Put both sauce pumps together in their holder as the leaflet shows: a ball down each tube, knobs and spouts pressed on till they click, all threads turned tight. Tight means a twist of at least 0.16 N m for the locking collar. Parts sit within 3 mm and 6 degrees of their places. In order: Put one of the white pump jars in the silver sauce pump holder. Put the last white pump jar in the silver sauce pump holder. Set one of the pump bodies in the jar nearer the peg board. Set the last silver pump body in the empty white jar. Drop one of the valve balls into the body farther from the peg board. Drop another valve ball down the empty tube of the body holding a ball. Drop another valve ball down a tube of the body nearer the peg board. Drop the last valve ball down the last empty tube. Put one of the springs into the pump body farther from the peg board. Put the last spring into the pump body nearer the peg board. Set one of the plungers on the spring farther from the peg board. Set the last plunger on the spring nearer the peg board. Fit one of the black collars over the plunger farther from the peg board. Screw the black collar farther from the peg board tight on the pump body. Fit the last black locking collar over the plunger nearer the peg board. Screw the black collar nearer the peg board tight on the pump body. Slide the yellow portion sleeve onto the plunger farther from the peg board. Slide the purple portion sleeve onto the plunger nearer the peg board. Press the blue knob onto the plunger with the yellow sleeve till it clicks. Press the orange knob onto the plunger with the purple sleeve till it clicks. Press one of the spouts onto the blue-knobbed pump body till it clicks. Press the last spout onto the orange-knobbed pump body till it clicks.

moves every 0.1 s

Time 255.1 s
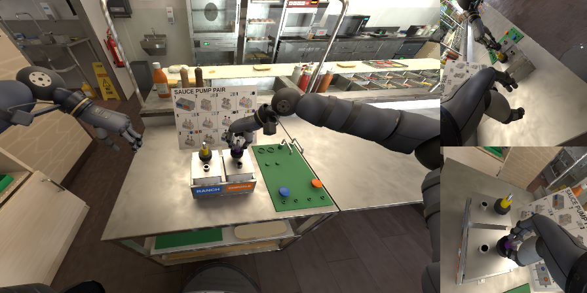C544 R517591344496600498408498540017t513531624i524563625m506563625r490543556l478541551e609544295 L426578331500600500400500496044t515483624i523424626m506423625r490460566l479461559e367546265

R500499500t500498500i500502500m500502500
Rt500497500i500504500m500503500
Rt500496500i500505500m500504500
R500499500t501488500i500513500m500513500r500498504l500500503
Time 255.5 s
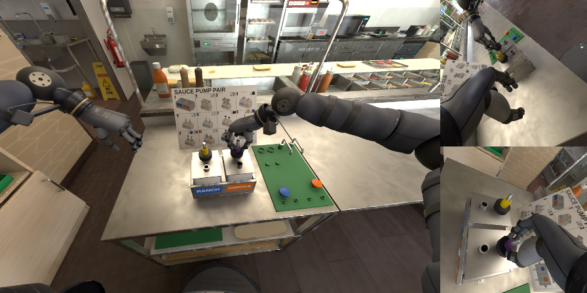C544 R517591344496600498408498540025t513527624i523567625m506567625r490543556l478541551e609544295 L426578331500600500400500496044t515483624i523424626m506423625r490460566l479461559e367546265

Rt501487501i500512501m500513500r500499504l500499503
R500498500r500498507l501498506
R500490500t501494500i500504500l500499504
R501480499r500500504l500500503
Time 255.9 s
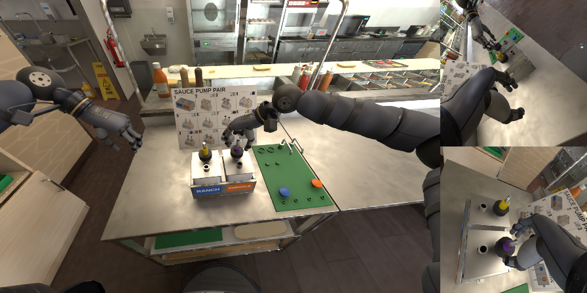C544 R517588344496600498408497540048t514515624i524578625m506579625r490540563l478540557e609544295 L426578331500600500400500496044t515483624i523424626m506423625r490460566l479461559e367546265

R506470497500501500500i500501500r500500502l500500502e505484494
R514466493500503500500r500500502
R527482486500506499500
R537505480500508499500r500500502l500500501
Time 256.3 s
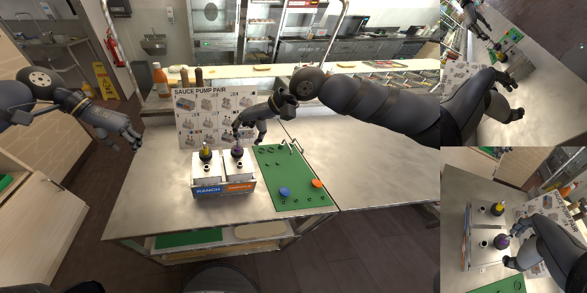C544 R526579340497600499411498546050t515514624i524579625m506579625r490541565l478540558e614538290 L426579331501600500400501496044t515483624i523424626m506423625r490460566l479461559e368546265

R540521480500508499500
R538530482500508499500
R535534482500508499500e525510466
R533534482500507499500l501499501e522510466
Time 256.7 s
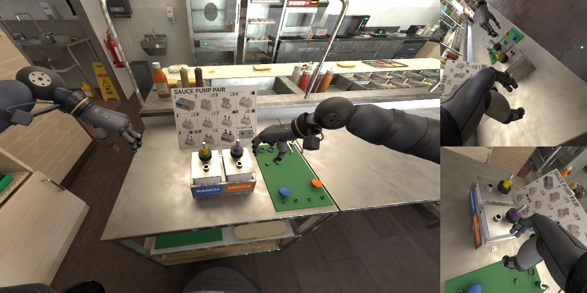C544 R542592331498600499418499557050t515514624i524579626m506579625r490541566l478540559e627543274 L426578331500600500400500496044t515483624i523424626m506423625r490460566l479461559e367546265

R533533483500507499500
R534535482500507499500
R534535483500507499500
R533534484500507499500
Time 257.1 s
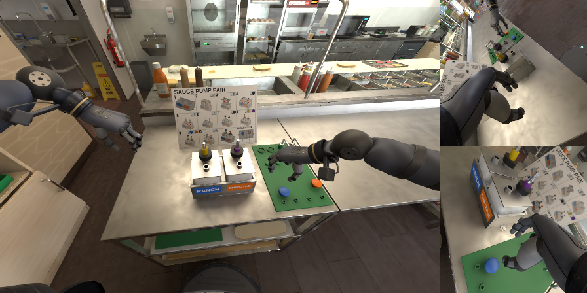C544 R557607324499600500424499565050t515514624i524579626m506579625r490541566l479539560e635549259 L426578331500600500400500496044t515483624i523424626m506423625r490460566l479461559e367546265

R526533487500505499500
R517532491500504499500
R509527495
R504520498
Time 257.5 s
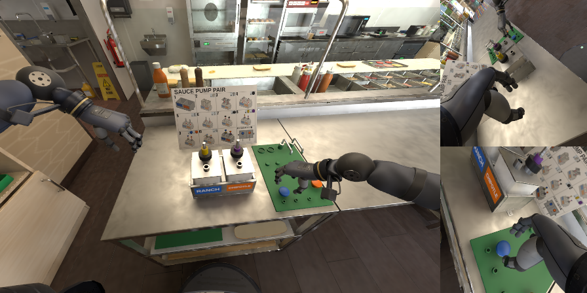C544 R564620320500600500427500569050t515514624i524579626m506579625r490541566l479539560e637553250 L426578331500600500400500496044t515483624i523424626m506423625r490460566l479461559e367546265

R501511500
hold
hold
hold
hold
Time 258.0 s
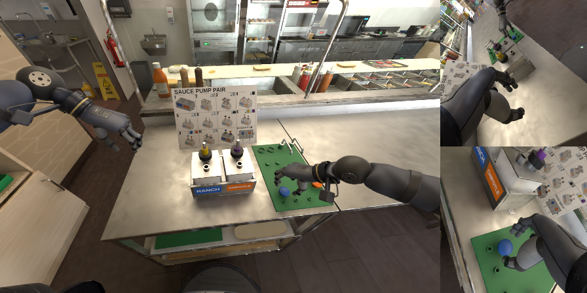C544 R564622320500600500427500569050t515514624i524579626m506579625r490541566l479539560e637553251 L426578331500600500400500496044t515483624i523424626m506423625r490460566l479461559e367546265

R500506500
R500513500
R500515500
R500513500
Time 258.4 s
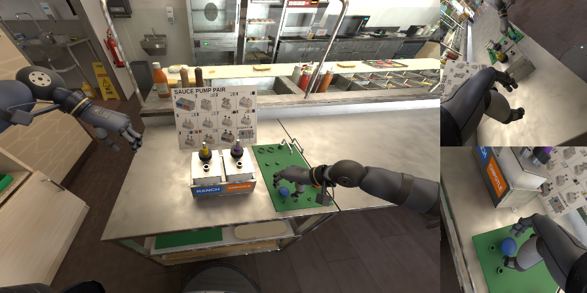C544 R564627321500600500427500569050t515514624i524579626m506579625r490541566l479539560e637555252 L426578331500600500400500496044t515483624i523424626m506423625r490460566l479461559e367546265

R501508500
hold
hold
hold
Rt500508500i500492500m500492500
